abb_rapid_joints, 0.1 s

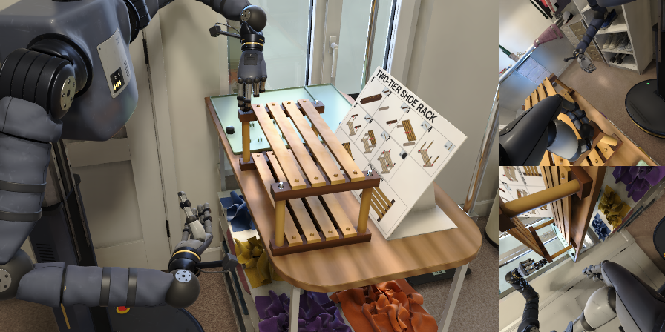R joints -14 32 -14 99 120 -79 55, 290 -99 128, -30 77 56, 24 63 -74, 96, tips 15 -12 123, 21 106 124, 4 106 125, -13 107 122, -28 104 102. L joints 102 82 -114 124 115 -55 -56, 362 253 208, 0 0 -100, -6 100 0, 19, tips 16 -29 124, 24 -63 125, 6 -63 125, -10 -43 56, -22 -41 51. Torso joints 817. Base. Camera 524 -968 806, -10 83 -55, 99 12 -1
T_ROB_R: MoveAbsJ [-13.8,31.6,-13.9,98.8,119.5,-78.9,54.8], vmax, fine, tool0;
T_ROB_R: g_MoveTo 96.0;
T_ROB_R: Set_thumb [15.0,-12.1,123.0];
T_ROB_R: Set_index [21.1,105.7,124.2];
T_ROB_R: Set_middle [4.0,106.4,125.3];
T_ROB_R: Set_ring [-12.5,106.7,121.6];
T_ROB_R: Set_little [-28.2,104.4,102.2];
T_ROB_L: MoveAbsJ [102.4,81.9,-114.2,124.5,115.1,-55.0,-56.2], vmax, fine, tool0;
T_ROB_L: g_MoveTo 19.4;
T_ROB_L: Set_thumb [16.1,-28.5,123.7];
T_ROB_L: Set_index [24.1,-63.3,125.3];
T_ROB_L: Set_middle [6.1,-62.6,124.8];
T_ROB_L: Set_ring [-9.9,-43.1,55.8];
T_ROB_L: Set_little [-21.8,-41.2,51.1];
Set_torso [817.1];
Set_base [0.0,0.0,0.0];

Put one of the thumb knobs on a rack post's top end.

T_ROB_R: MoveAbsJ [-13.7,31.5,-13.9,98.7,119.5,-78.9,54.8], vmax, fine, tool0;
T_ROB_R: Set_thumb [14.9,-12.0,123.1];
T_ROB_R: Set_index [21.1,105.6,124.3];
T_ROB_R: Set_middle [3.9,106.3,125.3];
T_ROB_R: Set_ring [-12.6,106.7,121.6];
T_ROB_R: Set_little [-28.2,104.3,102.2];
T_ROB_L: MoveAbsJ [100.6,72.5,-113.1,116.0,125.1,-68.1,-81.9], vmax, fine, tool0;
T_ROB_L: g_MoveTo 5.0;
T_ROB_L: Set_thumb [17.0,-43.6,119.2];
T_ROB_L: Set_index [22.7,-55.1,123.0];
T_ROB_L: Set_middle [5.6,-55.8,122.4];
T_ROB_L: Set_ring [-10.0,-43.4,55.6];
T_ROB_L: Set_little [-21.4,-41.2,51.1];
